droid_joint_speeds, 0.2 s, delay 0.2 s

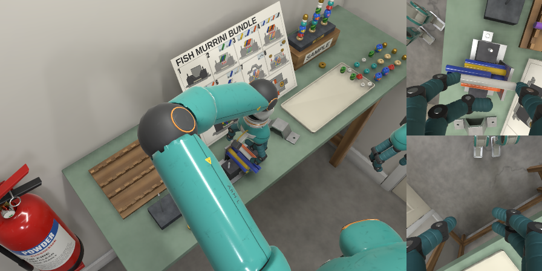R joints 87 64 -60 124 99 -95 -10, 362 -158 166, 0 0 -100, 0 100 0, 50, tips 0 -34 146, 12 33 147, -12 33 147. L joints 120 58 -117 102 -68 61 96, 466 181 113, 2 1 -100, 76 65 2, 55, tips 0 67 146, 12 -26 146, -12 15 123. Torso joints 479. Base. Camera -33 358 933, 57 -6 -82, -11 -99 0

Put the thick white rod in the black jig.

[0.00, 0.00, 0.00, 0.00, 0.00, 0.00, 0.00, 0.60, 0.000, 0.000, 0.000, 0.000, 0.000, 0.000, 0.000, 0.000, 0.000, -0.14, -0.16, -0.04, -0.04, -0.14, -0.16, 0.13, 0.68, 0.000, 0.000, 0.000, 0.000, 0.000, 0.000, 0.000, 0.000, 0.000, 0.000, 0.000, 0.000, 0.00]
